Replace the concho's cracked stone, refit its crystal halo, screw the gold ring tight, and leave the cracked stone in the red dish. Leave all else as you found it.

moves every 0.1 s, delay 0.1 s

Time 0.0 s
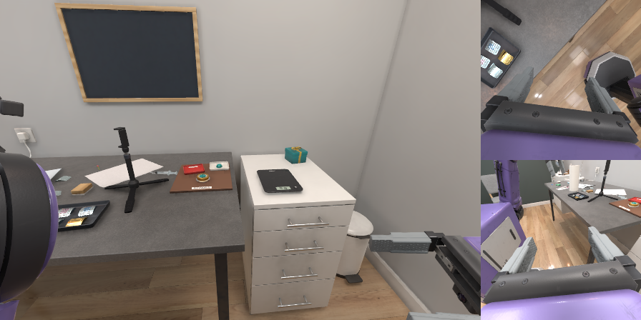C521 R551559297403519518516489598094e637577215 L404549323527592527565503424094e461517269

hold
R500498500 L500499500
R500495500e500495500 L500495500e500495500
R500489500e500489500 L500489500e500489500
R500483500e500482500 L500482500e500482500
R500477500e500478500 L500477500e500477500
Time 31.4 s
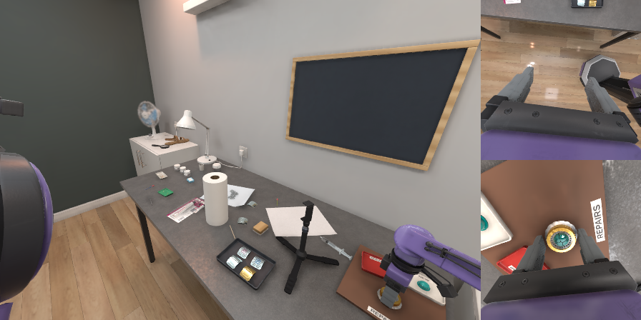C521 R614649349500600500416500446060e620575267 L404549323527592527565503424094e460517268

R500500499500568500500
R500500500500568500500
R500500500500568500500e496491502
R500499500500568500500
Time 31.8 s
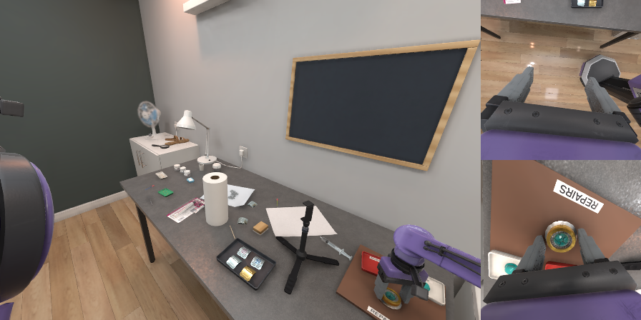C521 R614649349500600500403500525060e619571268 L404549323527592527565503424094e460517268

R500499500500564500500
R500499500500545500500
hold
hold
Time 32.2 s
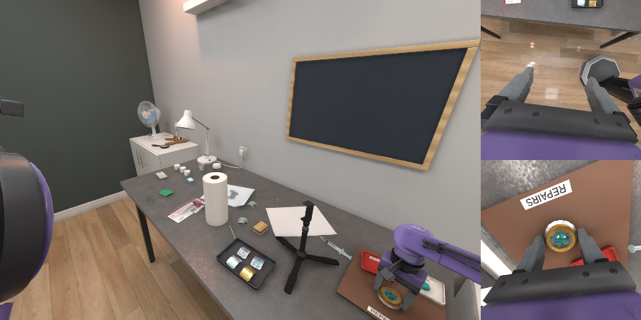C521 R614649349500600500441500581060e617568269 L404549323527592527565503424094e460517268

hold
R500500500500500500500
hold
R500500500500500500460
R500500499500500500460
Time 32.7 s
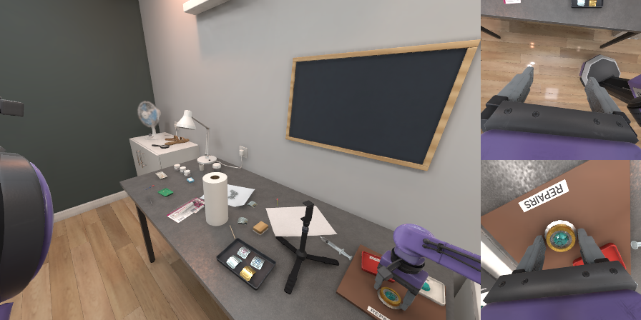C521 R614649349500600500443500582060e617567269 L404549323527592527565503424094e460517268

R500500499500500500460
R500500500500500500490
R500500500500500500490
R500502500500500500490
R500504500500496500500
R500504500500478500500e504508497
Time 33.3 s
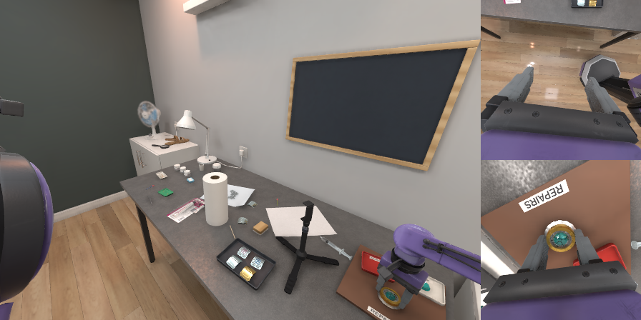C521 R614649349500600500443500582049e617567269 L404549323527592527565503424094e460517268

R500504500500457500500e505510497
R500504500500442500500e507514496
R500504500500436500500
R500504500500434500500
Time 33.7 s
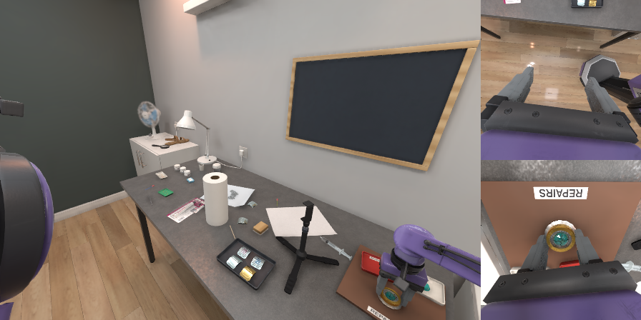C521 R615649349500600500411500545049e618570268 L404549323527592527565503424094e461517268

R500504500500434500500
R500504500500434500500e504512499
R500504500500434500500e504512498
R500504500500434500500e504513498
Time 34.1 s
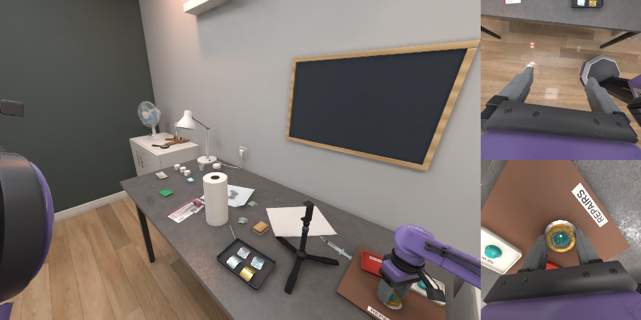C521 R615649349500600500405500468049e620573268 L404549323527592527565503424094e461517268

R501504500500434500500e503512499
R501504500500435500500e503511498
R501504500500435500500e502510499
R501504500500434499500e502509499
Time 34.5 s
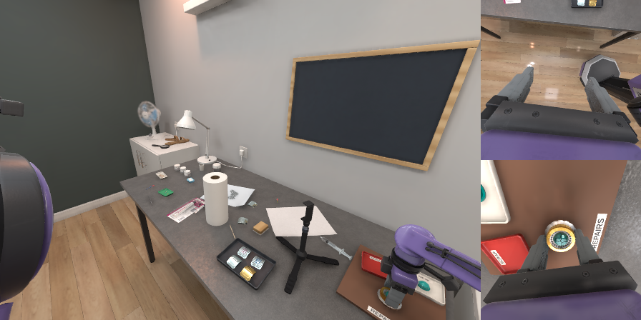C521 R615649349500600500456500410049e621577267 L404549323527592527565503424094e461517268

R501504500500434499500e502510499
R501504500500434500500e502511499
R501505500500435500500e502511499
R501505500500434500500e502510498
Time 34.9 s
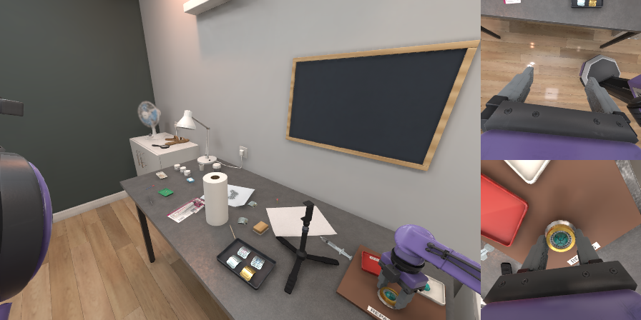C521 R614648349500600500533500406049e622580266 L404549323527592527565503424094e461517268

R501505500500434500500e502509497
R501505500500434500500e502508499
R501504500500438500500e500509498
R501500500500456500500
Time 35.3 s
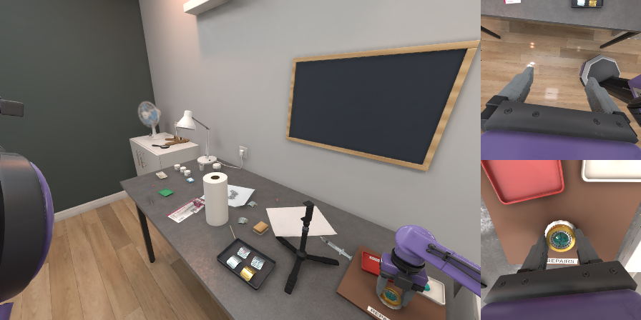C521 R615649349500600500590500457049e622582266 L404549323527592527565503424094e461517268

R501496500500477500500
R500491500
R500486500
R499485500
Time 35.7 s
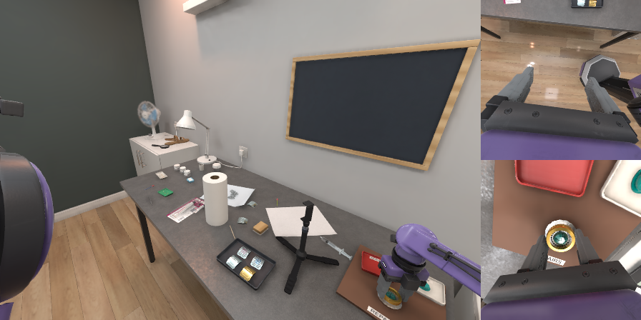C521 R614647348500600500599500484049e622583265 L404549323527593527565503424094e460517268

R500486500
R500491500
hold
hold
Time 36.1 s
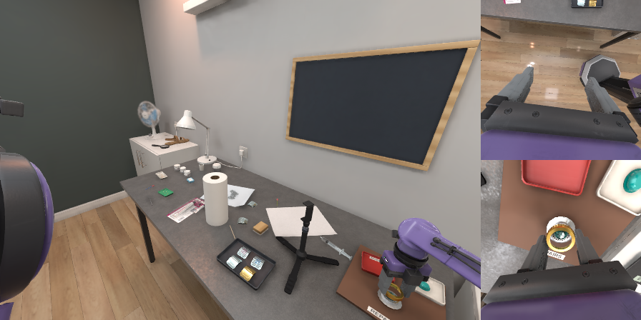C521 R614643348500600500599500484049e623581265 L404549323527592527565503424094e460517268

hold
R485500502500502500500
R469501504500504500500
R454506507500506500500e491501511
R450512507500507500500
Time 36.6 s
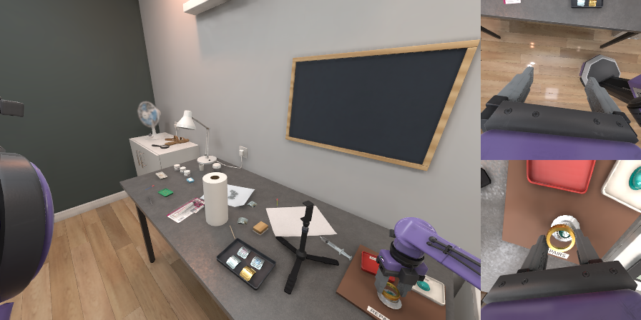C521 R610643349500600500598500482049e622581266 L404549323527592527565503424094e460517268

R460520505500506500500
R475523503500505500500
R489519501
R497512500
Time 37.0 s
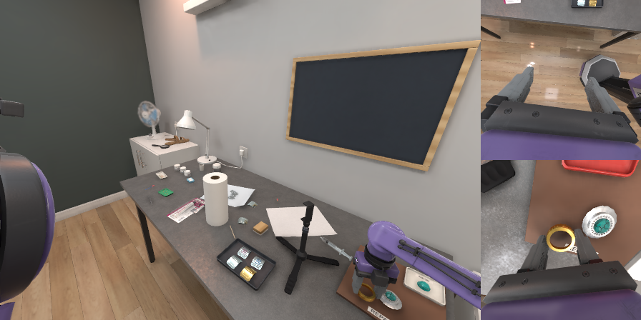C521 R596649351500600500597500475049e618582270 L404550323527592527565503424094e461517268

hold
R500501500
hold
hold
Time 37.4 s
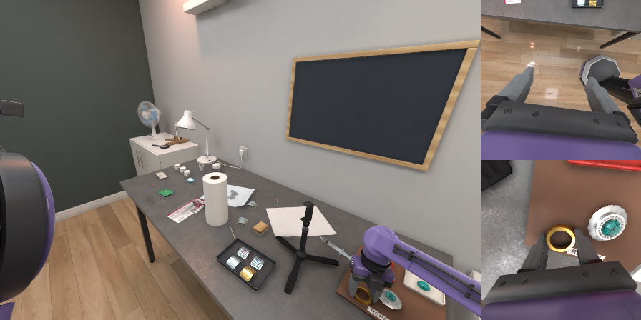C521 R595652351500600500597500474049e618583271 L404550323527592527565503424094e461517268

R500500500500500500510
hold
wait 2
R500497500
R500491500
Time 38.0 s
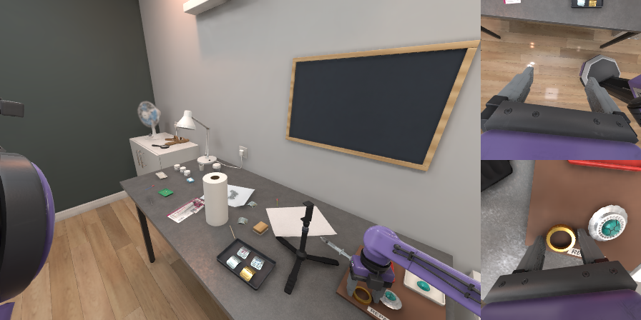C521 R595652351500600500597500474059e618583271 L404550323527592527565503424094e461517268

R502485500504500499500
R505481501510500497500
R509481500516500495500e520495475
R511481500520500494500e523499469
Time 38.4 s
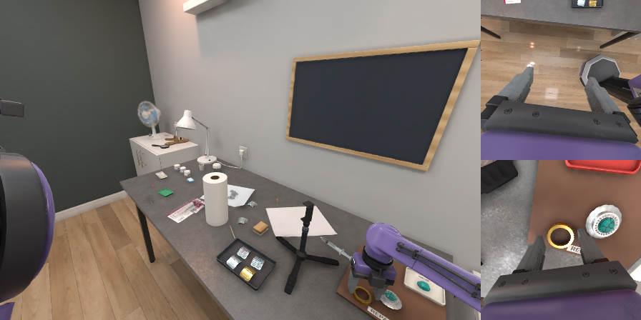C521 R596648351501600505597500474059e620581269 L404550323527592527565503424094e461517268

R514485499522500494500
R516490499522500494500
R517495498522500494500
R518497497522500493500
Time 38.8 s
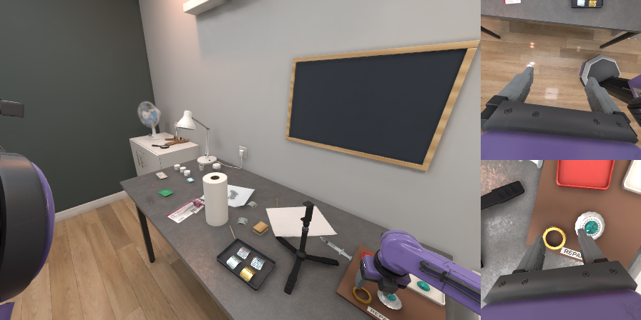C521 R600642351508595530597500474059e628581257 L404550323527592527565503424094e460517268

R518498496523500493500
R518498496523500493500
R518498496523500494500
R519497496522500494500
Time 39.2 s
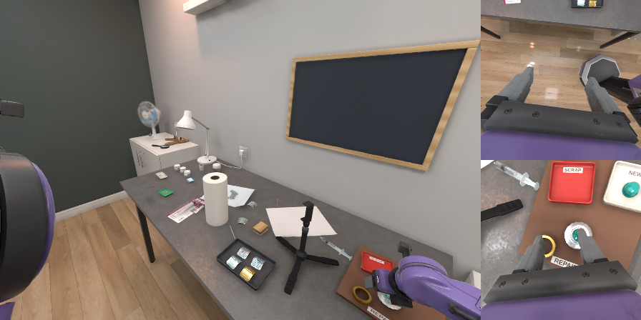C521 R607641350515583554596500474059e634583245 L404550323527592527565503424094e461517268

R518497496521500494500
R516497496519500494500
R511497497515499495500
R506498498509499497500
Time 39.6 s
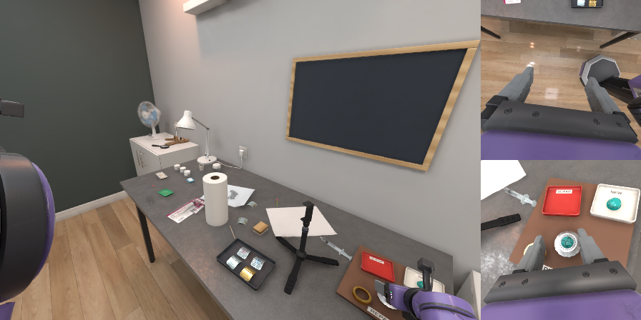C521 R613640349520565573596500473059e636586234 L404550323527592527565503424094e460517268

hold
hold
hold
R502508504
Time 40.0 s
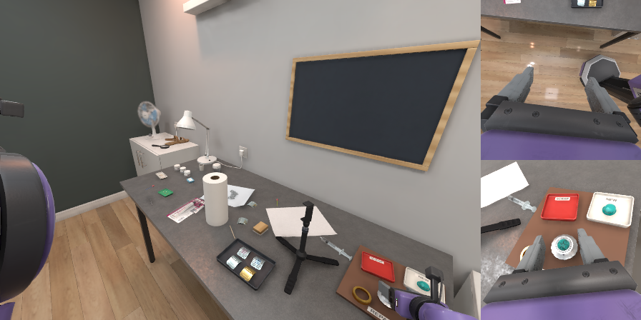C521 R614640348521558579597500474059e637586231 L404550323527592527565503424094e461517268

R503515507
R502519508
R501517505
R500511502
